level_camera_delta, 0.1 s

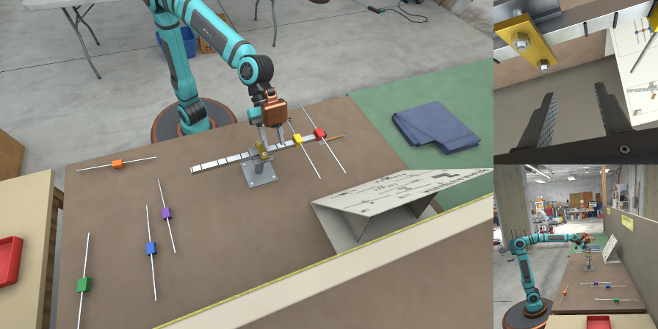R 101 580 435, 28 66 -70, 95 -6 32, 43. Camera 788, 2 85 52, 100 -3 0

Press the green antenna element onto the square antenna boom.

R438513460498502500500
